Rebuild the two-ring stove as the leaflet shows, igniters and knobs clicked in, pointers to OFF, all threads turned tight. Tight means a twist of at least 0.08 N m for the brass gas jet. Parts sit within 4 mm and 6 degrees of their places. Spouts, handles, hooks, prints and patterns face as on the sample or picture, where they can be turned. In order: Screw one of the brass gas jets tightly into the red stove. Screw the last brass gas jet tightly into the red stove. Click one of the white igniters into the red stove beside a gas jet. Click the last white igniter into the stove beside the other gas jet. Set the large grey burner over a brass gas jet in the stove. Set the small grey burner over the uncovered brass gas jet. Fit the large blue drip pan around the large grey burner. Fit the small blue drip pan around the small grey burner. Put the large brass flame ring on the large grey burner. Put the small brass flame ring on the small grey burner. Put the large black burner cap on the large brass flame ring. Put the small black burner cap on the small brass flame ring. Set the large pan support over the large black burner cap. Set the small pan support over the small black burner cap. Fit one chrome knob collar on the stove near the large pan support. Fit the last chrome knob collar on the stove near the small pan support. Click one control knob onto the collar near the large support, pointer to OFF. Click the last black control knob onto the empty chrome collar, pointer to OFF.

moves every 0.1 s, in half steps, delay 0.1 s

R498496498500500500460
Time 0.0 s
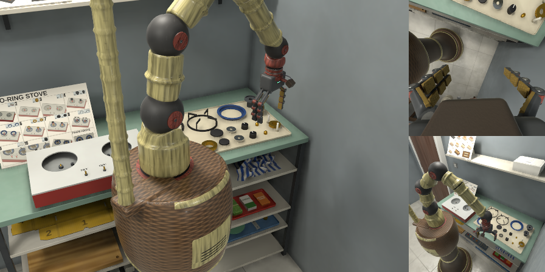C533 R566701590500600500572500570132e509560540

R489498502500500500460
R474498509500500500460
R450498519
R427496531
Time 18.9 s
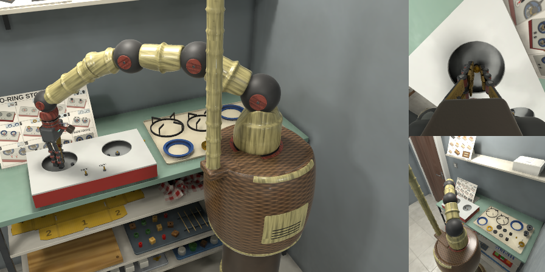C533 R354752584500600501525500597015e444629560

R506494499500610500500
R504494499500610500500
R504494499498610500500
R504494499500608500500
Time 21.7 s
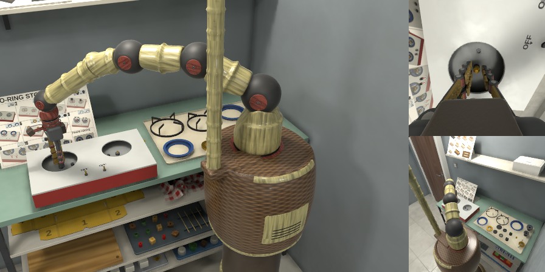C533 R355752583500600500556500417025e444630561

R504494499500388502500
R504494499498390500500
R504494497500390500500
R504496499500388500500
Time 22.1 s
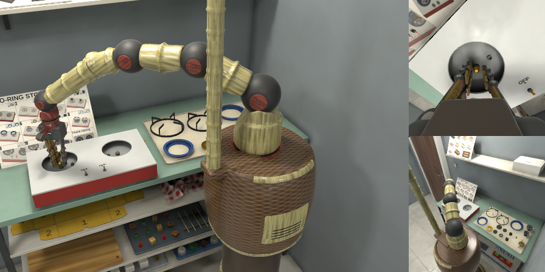C533 R355752583500600500599500489025e444630561

R504496499500388500500
R504496499500390500500
R504494499498390500500
R504496497498388500500
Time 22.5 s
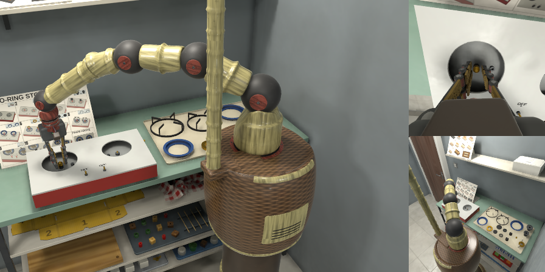C533 R355752584500600500584500554025e444630560

R504496499500388500500
R504496497500388502500
R504494497500390502500
R504494499500390500500
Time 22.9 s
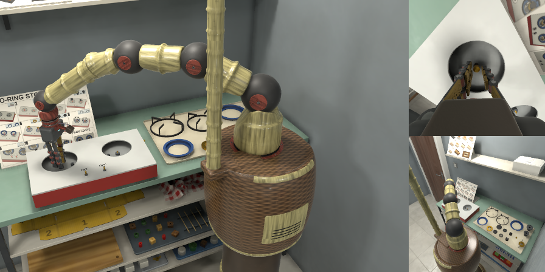C533 R355752584500600500523500597025e444630560

R504494499500390500500
R504496499498388500500
R504496499498388500500
R504496499500388500500
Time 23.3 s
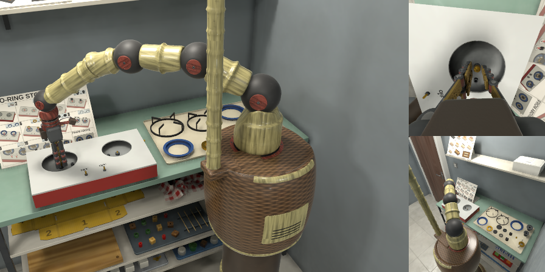C533 R355752583500600500440500580025e444630561

R502494500500390502500
R504494497500390502500
R504494499500390502500
R504494497500388500500
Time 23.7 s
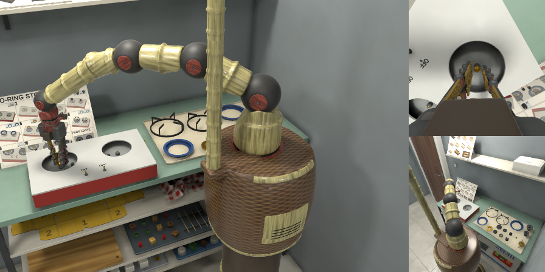C533 R355752584500600500403500525025e444630561

R504494499500392500500
R504496497498404500500
R504496499498422500500
R504496499500444500500
